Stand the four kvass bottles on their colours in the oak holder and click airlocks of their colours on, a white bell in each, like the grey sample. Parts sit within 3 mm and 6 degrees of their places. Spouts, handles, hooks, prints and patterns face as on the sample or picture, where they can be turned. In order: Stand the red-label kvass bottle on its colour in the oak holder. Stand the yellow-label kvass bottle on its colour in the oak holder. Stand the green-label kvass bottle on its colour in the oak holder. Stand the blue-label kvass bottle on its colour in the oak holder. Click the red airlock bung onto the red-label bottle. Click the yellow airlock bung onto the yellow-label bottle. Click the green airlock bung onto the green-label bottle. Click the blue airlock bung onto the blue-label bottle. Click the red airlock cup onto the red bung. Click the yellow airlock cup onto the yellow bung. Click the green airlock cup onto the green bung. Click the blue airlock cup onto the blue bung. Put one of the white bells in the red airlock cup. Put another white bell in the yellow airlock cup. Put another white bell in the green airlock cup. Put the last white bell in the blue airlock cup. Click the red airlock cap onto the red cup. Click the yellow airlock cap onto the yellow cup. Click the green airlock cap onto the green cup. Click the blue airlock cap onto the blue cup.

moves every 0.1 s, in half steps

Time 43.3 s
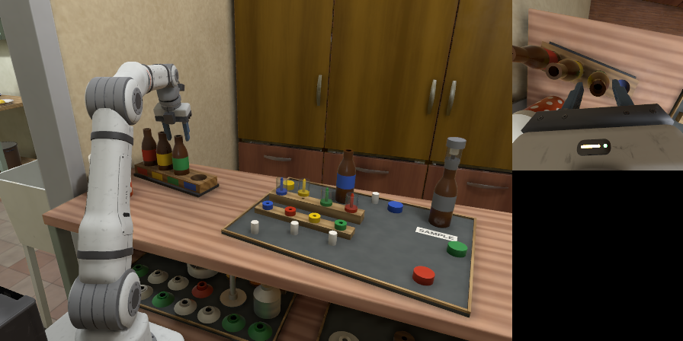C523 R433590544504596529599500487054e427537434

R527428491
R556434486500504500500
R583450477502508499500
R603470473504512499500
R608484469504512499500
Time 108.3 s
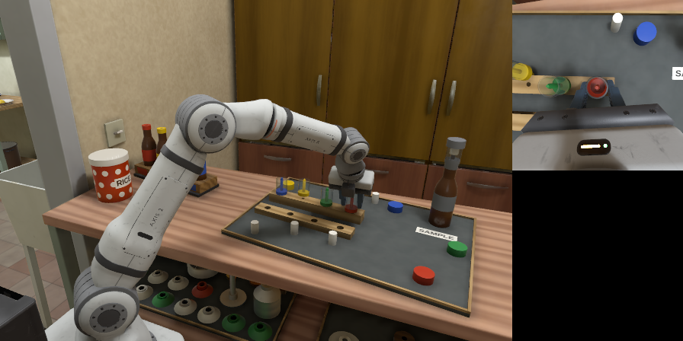C523 R568621476520589540591499458035e476544414

R500498500500500500490
R499500498500500500490
hold
hold
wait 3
R501478502
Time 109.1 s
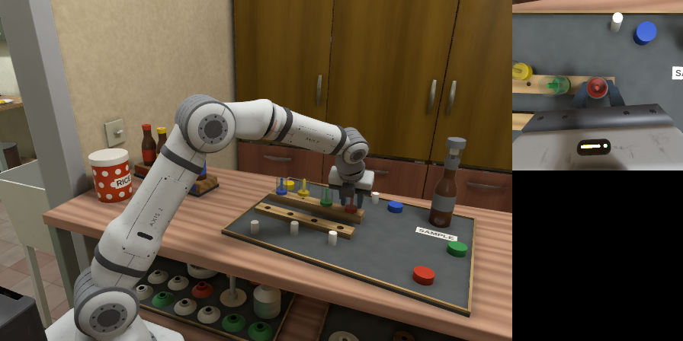C523 R568621476520589540591499458035e476544414

R501454502
R497428503
R494412506
R478402518500496500500
R460402532501492502500
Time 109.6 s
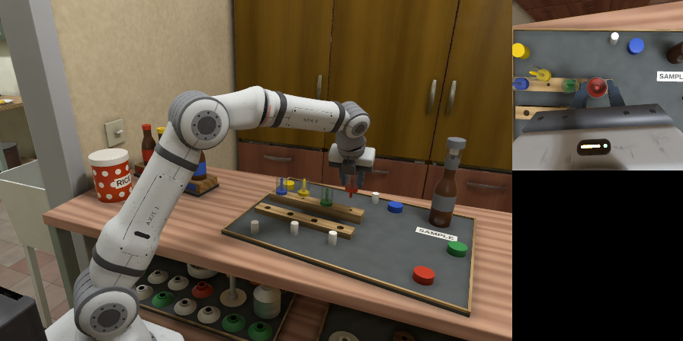C523 R566603478519589540591499459035e473542413

R440416549500490500500
R423438561500490500500
R410460567500490500500
R405474569501490502500
R403480570501488502500
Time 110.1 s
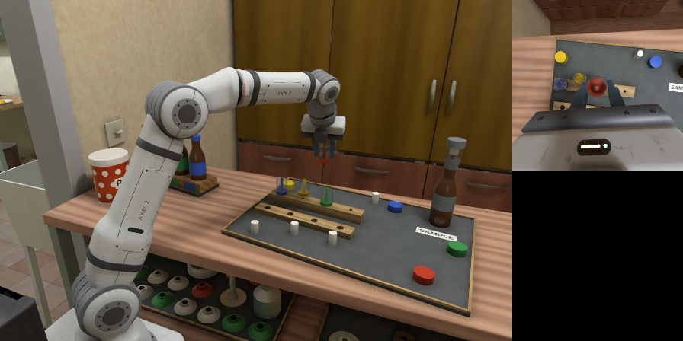C523 R549588491516589542594499466035e462537415

R403482570501488502500
R402484568500490500500
R400482566502490499500
R399482565501490502500
R399482565501488502500
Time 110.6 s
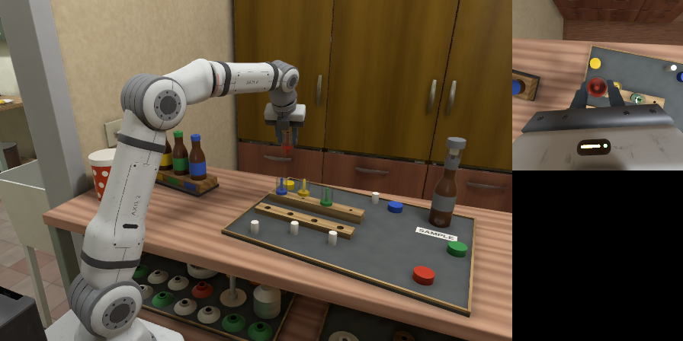C523 R523584509512589543597499475035e451534417

R398484563501488502500
R396484561500490500500
R395482559500490500500
R395482559500490500500
R397484557501488502500
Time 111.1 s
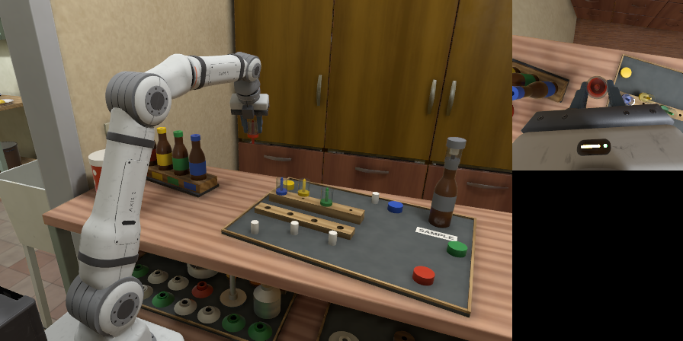C523 R497580525508590544599499484035e444533421

R396484555501488502500
R394482556503490501500
R392482554501490502500
R391482552500490500500
R393484552500488500500
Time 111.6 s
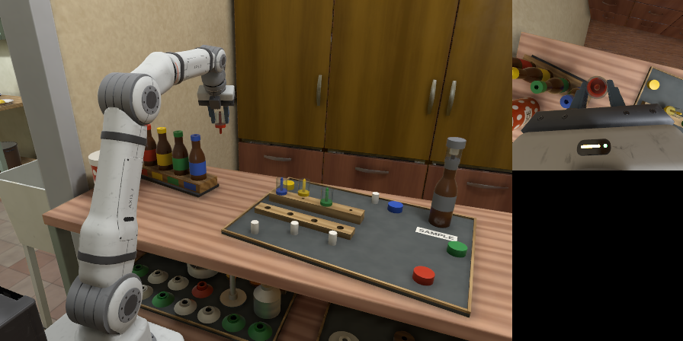C523 R467575540503590544600500494035e437535427

R392484550501488502500
R392484548501490502500
R391482546500490500500
R388482545500490500500
R388482545503488501500
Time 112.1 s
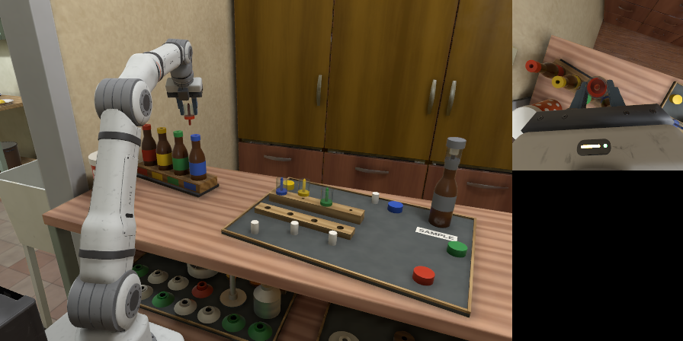C523 R439570553499590544600500503035e430539437

R388484545503488501500
R389484540501490502500
R389486540500490500500
R394494537500490500500
R404506534501490502500
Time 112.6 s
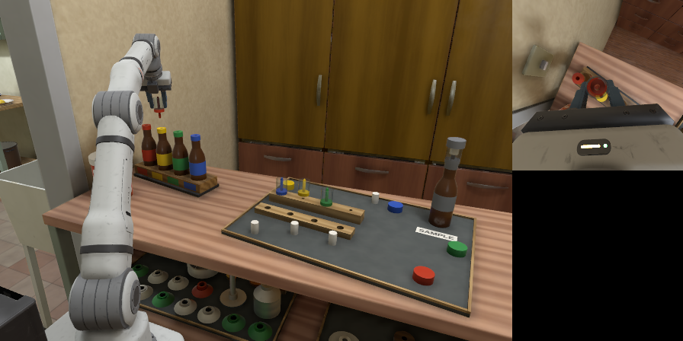C523 R411567563495589544599500513035e420548451

R424520525
R449532517
R475532506
R492526501
R499514498
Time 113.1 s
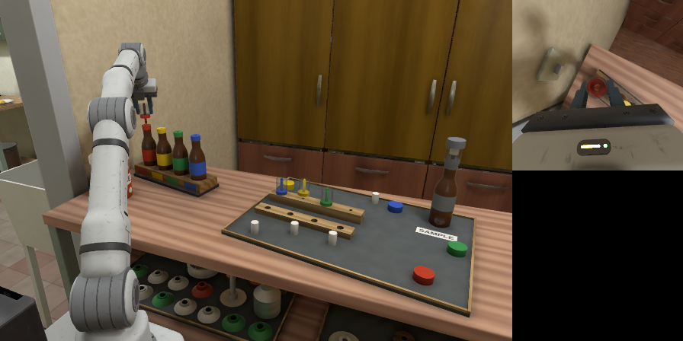C523 R399573567493589544599501515035e415551454

hold
hold
hold
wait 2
R501502497
R503504495
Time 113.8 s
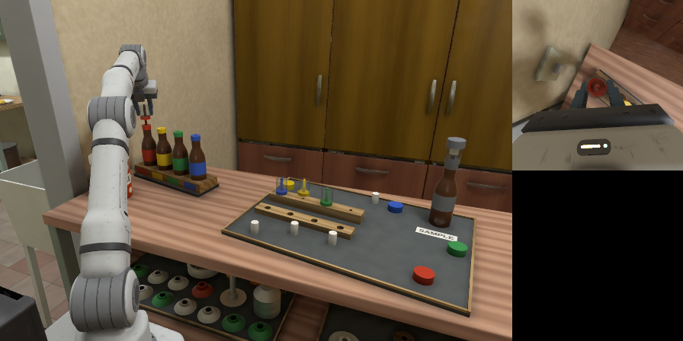C523 R399575567493589545599501515035e416550454

R501506496
R499508498
R499506498
hold
hold
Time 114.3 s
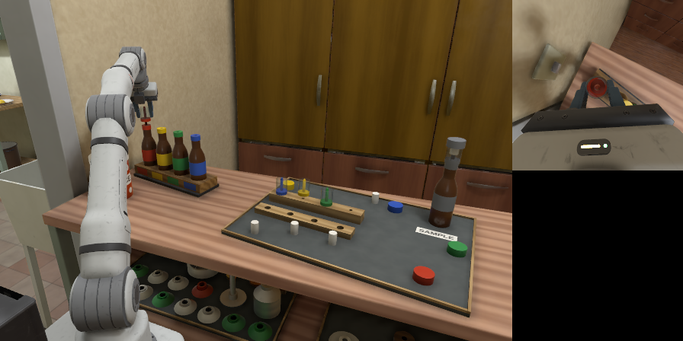C523 R399576566493589545599501515035e416549452

hold
R500500500
hold
R500506500
R499514498
R499522498
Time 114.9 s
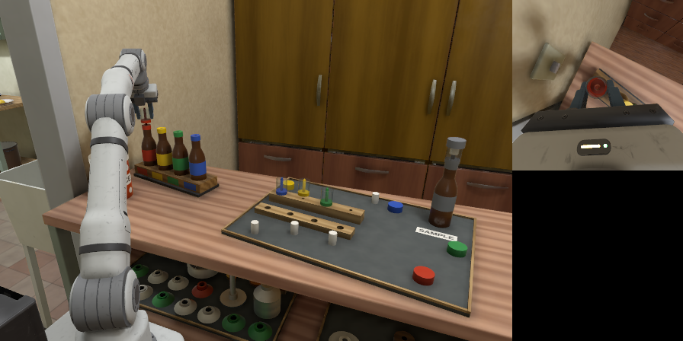C523 R399578567493589545599501515035e416549452

R499526498
R500528500
R501530502
R499540504
R500548506
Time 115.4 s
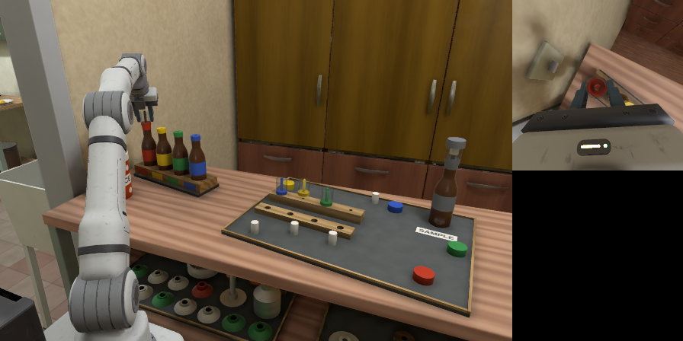C523 R399580566492587548599501515035e416547449

R500550506
hold
R499550509
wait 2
R498530507
R499514504
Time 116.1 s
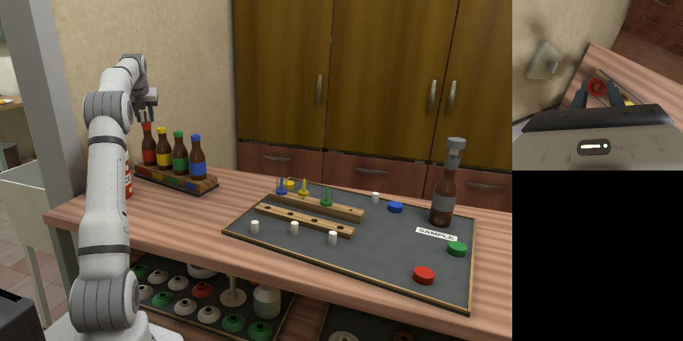C523 R399580566492588548599500515035e416547449

R499504504
R500498500
R499496498
R499496498
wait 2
R499496498500500500519
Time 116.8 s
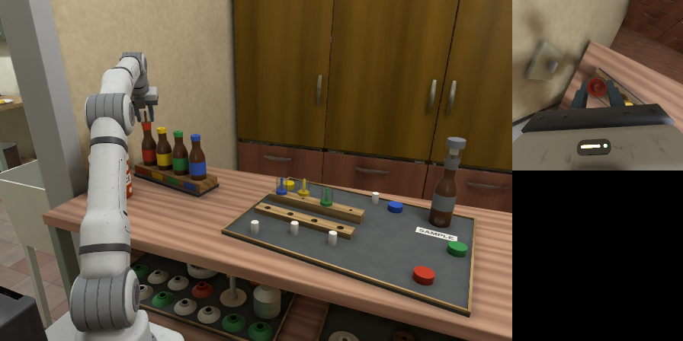C523 R399580567493589545599500515035e416548451

hold
hold
hold
hold
hold
hold
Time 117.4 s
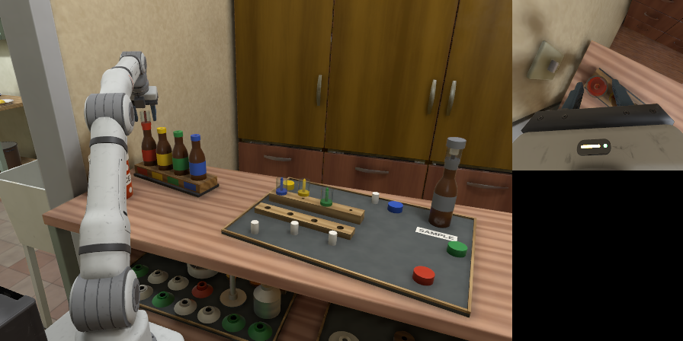C523 R399580566493589545599500515054e416548451

hold
R500480500
R500456500
R504432499
R511420496500498500500
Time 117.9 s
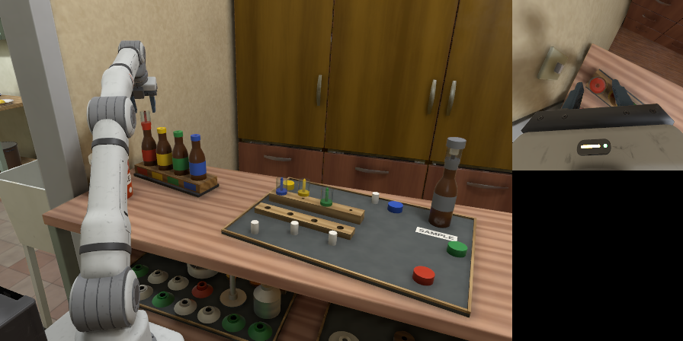C523 R399569566493589545599500515054e416551454

R541432483498492501500
R574456468496484499500
R597482456496480499500
R604504451497480499500
R602522452497482499500
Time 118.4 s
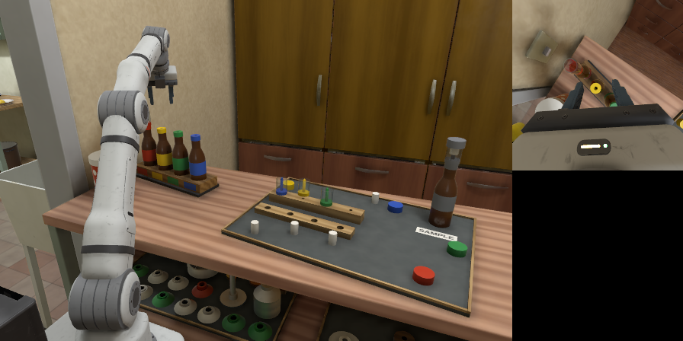C523 R420563557487590541596500529054e425546449

R600528453496482499500
R602528452496482499500
R602528452496482499500
R602526452495482497500
R602528452495480497500
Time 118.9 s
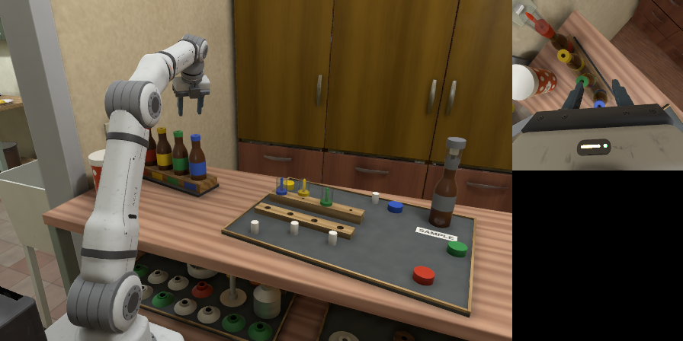C523 R446570545482592535589501545054e435539438

R602530452497480497500
R602530452497482497500
R601526450497482497500
R600526453495480497500
R602530452495480497500
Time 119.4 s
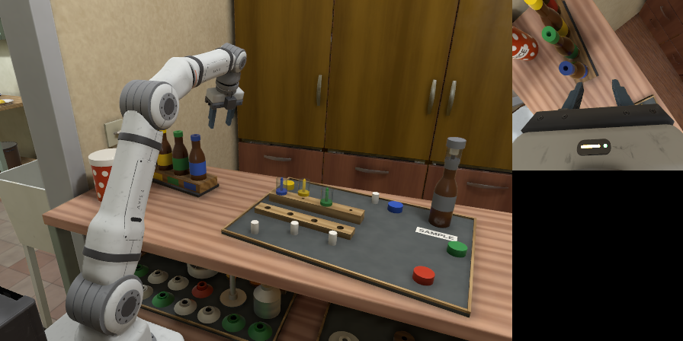C523 R469577533478593529581501558054e445539434

R603530454497482497500
R602528452497482497500
R602526452497482497500
R602528452497482497500
R602530452497480497500
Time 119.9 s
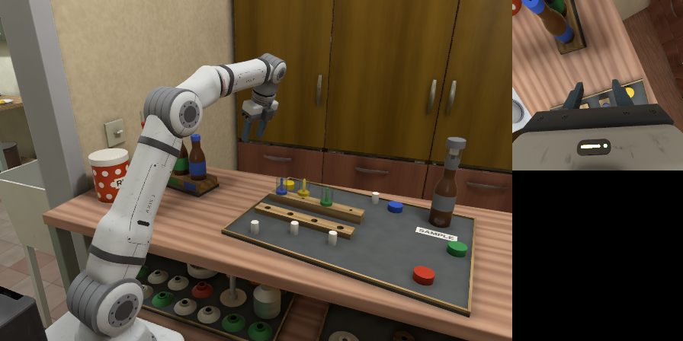C523 R498585520475594522569501572054e457543434

R602528452497480497500
R602528452497482497500
R602530452497482497500
R600534453497480497500
R593540457497480497500
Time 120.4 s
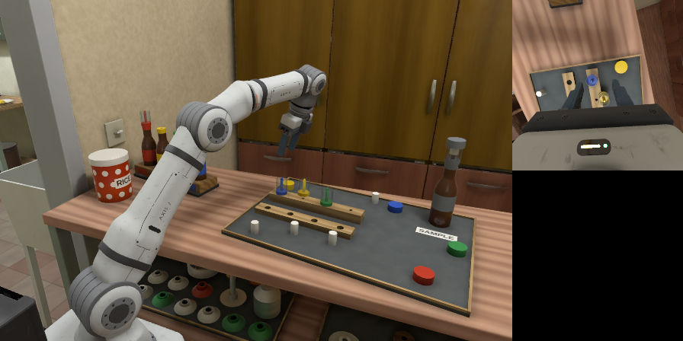C523 R522592509474595516557502582054e472551436

R580544461497482497500
R558548471
R537548479499496498500
R518540490
R507528496
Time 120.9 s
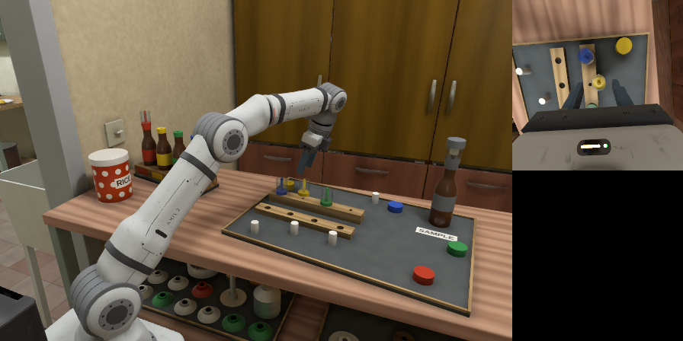C523 R536604502474596512549502587054e481558436

R500512500
hold
hold
hold
R496514501
R494532502
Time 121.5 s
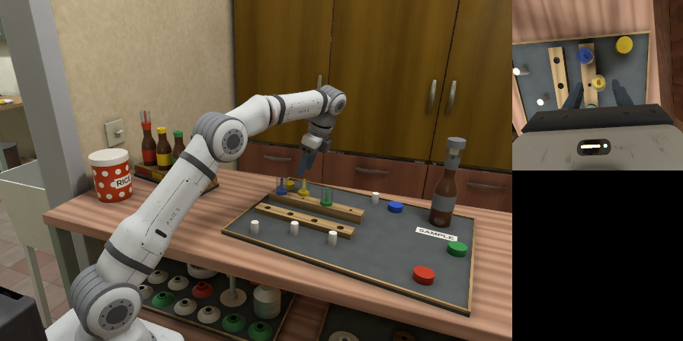C523 R536605502475596512550502587054e480557436

R496548501
R498554501
R500552500
R499544498
R499530498
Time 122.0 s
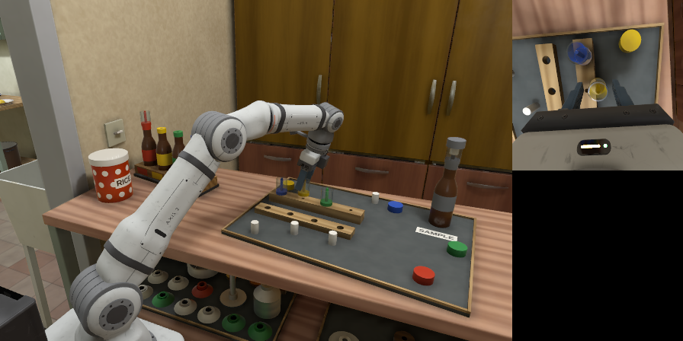C523 R535619503474596512549502587054e480557436

R499518498
R500508500
hold
hold
hold
R500500500500500500460
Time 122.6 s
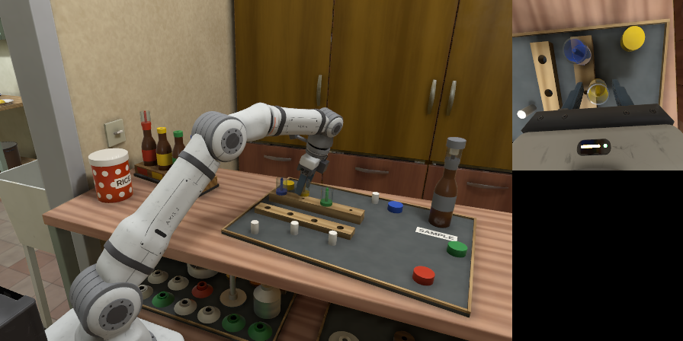C523 R535621503475596512550502587054e480557436

R500500500500500500460
R500500500500500500460
R499498498500500500460
R499498498500500500463
hold
R500500500
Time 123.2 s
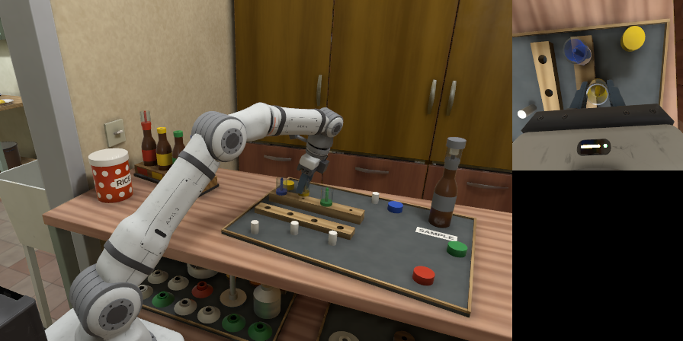C523 R535621503475596512549502587035e480557436

hold
hold
R500478500
R500456500
R500430500
R497414503502502499500
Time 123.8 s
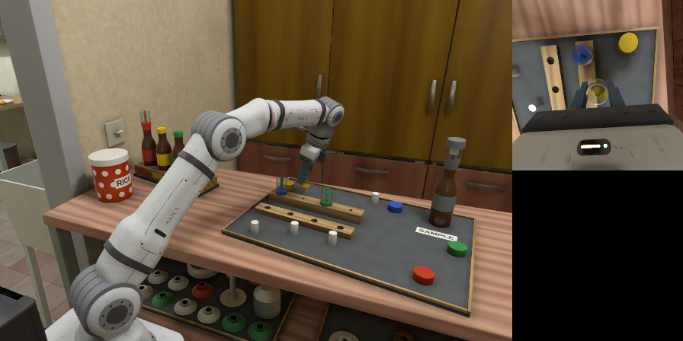C523 R535611503475596512550502587035e480557436

R489400510500510500500
R475396521500518500500
R455404536500522500500
R438420548500522500500
R420440558500522500500
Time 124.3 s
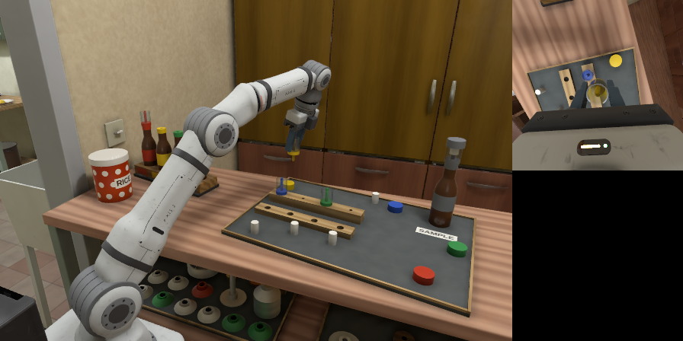C523 R525588511478596516563501577035e476555438

R412458565500522500500
R407472564500524500500
R405478563500524500500
R402478560503522501500
R401478558503522501500
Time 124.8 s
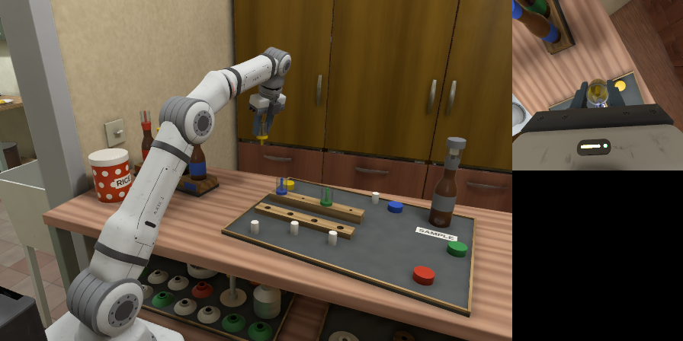C523 R501581527482596521578501563035e462549441

R400478554500522500500
R399478552500524500500
R397478551500524500500
R395478547500522500500
R395478545500522500500
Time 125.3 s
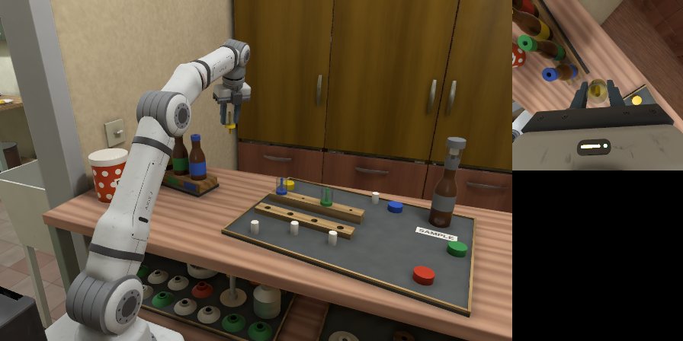C523 R477576539487596524588501547035e449546444

R394478543500522500500
R393478539500522500500
R392480535500522500500
R393478533500524500500
R392478531500524500500
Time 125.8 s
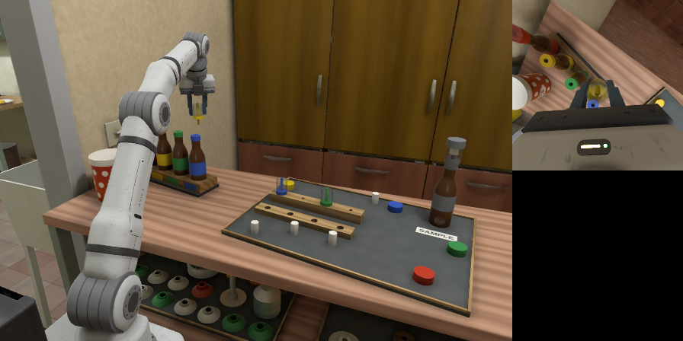C523 R450570549492596526596500528035e437547449

R389480528500522500500
R390484525500522500500
R394490522503522501500
R405500518501522502500
R426516512500514500500
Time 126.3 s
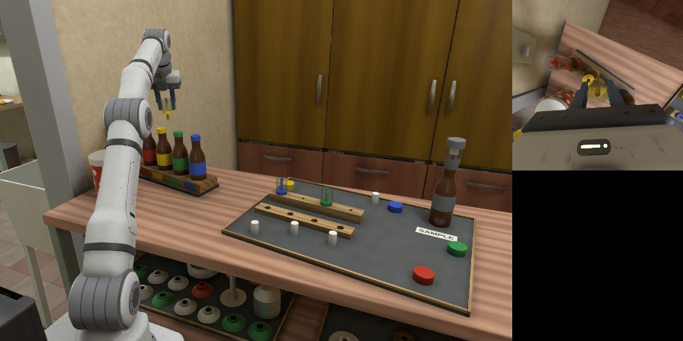C523 R420568556498596527600500506035e424552456

R448530509
R474532504
R492524501
R499514498
hold
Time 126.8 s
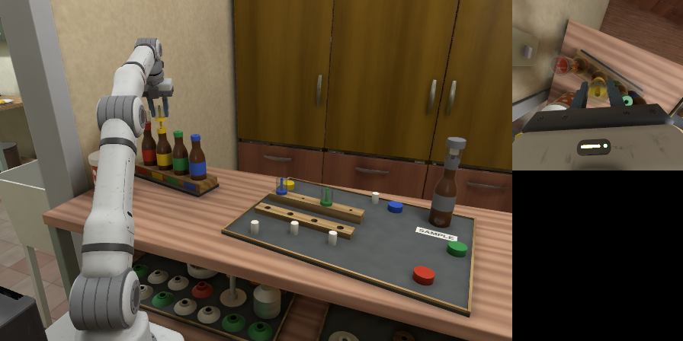C523 R415574556499596527600500506035e421550454

hold
hold
R500504500
R501508497
R501512497
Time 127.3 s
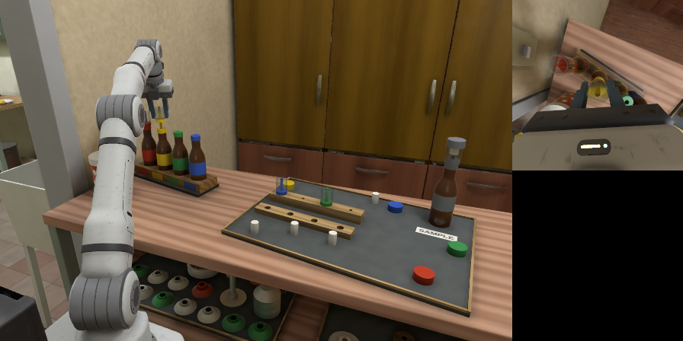C523 R415575556499596527600500506035e421550453

R501514497
R500510500
hold
hold
R499510498
R499520498
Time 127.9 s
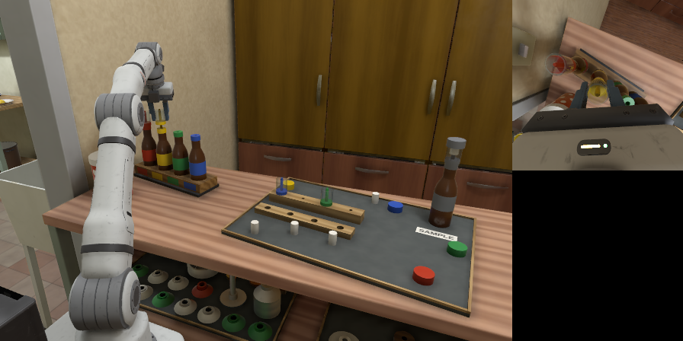C523 R416578556499596527600500506035e421548452

R499526498
R500526500
R500526500
R498534501
R499542504
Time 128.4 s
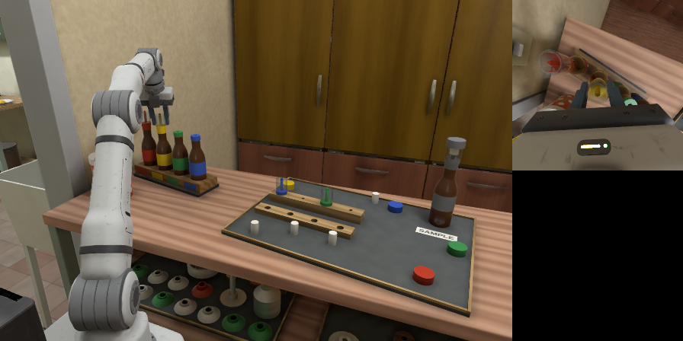C523 R416581556499595530600500506035e421546449

R500550506
R498550507
hold
hold
R497530505
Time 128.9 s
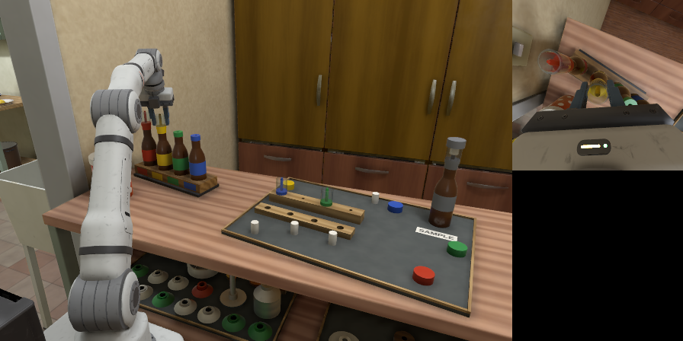C523 R416581556499595531600499506035e421546449

R499514504
R499504503
R498498501
hold
R499496498
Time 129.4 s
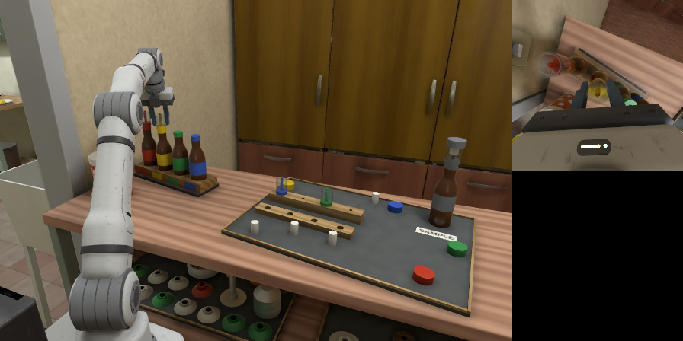C523 R416581556499596528600500506035e421547450

hold
hold
R499498496498500501519
hold
R499498498
